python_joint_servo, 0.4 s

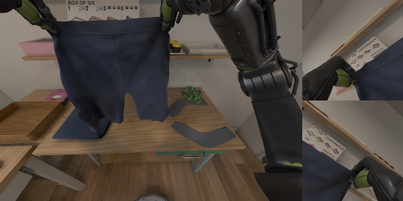R joints 105 26 -50 112 35 -104 57, 500 -98 1426, 71 0 -70, 70 -1 71, 0, tips 15 40 125, 22 51 126, 5 51 126, -12 47 122, -28 49 109. L joints 128 58 -79 117 56 -77 61, 497 226 1423, 72 1 -70, -70 -1 -72, 0, tips 15 -39 125, 21 -53 126, 4 -50 125, -13 -47 122, -27 -49 109. Torso joints 468. Base. Head -7 40. Camera 108 -9 1446, 76 -9 -65, -12 -99 0
right.servo_j([1.827, 0.460, -0.871, 1.959, 0.606, -1.824, 0.987])
right.gripper.move(0.000)
right.move_thumb(0.015, 0.040, 0.125)
right.move_index(0.022, 0.051, 0.126)
right.move_middle(0.005, 0.051, 0.126)
right.move_ring(-0.012, 0.047, 0.122)
right.move_little(-0.028, 0.049, 0.109)
left.servo_j([2.230, 1.004, -1.371, 2.036, 0.978, -1.351, 1.057])
left.gripper.move(0.000)
left.move_thumb(0.015, -0.039, 0.125)
left.move_index(0.021, -0.053, 0.126)
left.move_middle(0.004, -0.050, 0.125)
left.move_ring(-0.013, -0.047, 0.122)
left.move_little(-0.027, -0.049, 0.109)
torso.move(0.468)
base.move(0.000, 0.000, 0.000)
head.move(-0.122, 0.700)

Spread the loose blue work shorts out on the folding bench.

right.servo_j([1.829, 0.464, -0.866, 1.967, 0.610, -1.829, 0.988])
right.move_thumb(0.019, 0.075, 0.107)
right.move_index(0.018, 0.030, 0.116)
right.move_middle(0.005, 0.040, 0.121)
left.servo_j([2.235, 1.002, -1.368, 2.040, 0.981, -1.358, 1.059])
left.move_thumb(0.020, -0.076, 0.106)
left.move_index(0.019, -0.030, 0.116)
left.move_middle(0.005, -0.041, 0.120)
left.move_little(-0.028, -0.050, 0.109)
base.move(-0.004, -0.002, -0.006)
head.move(-0.119, 0.700)
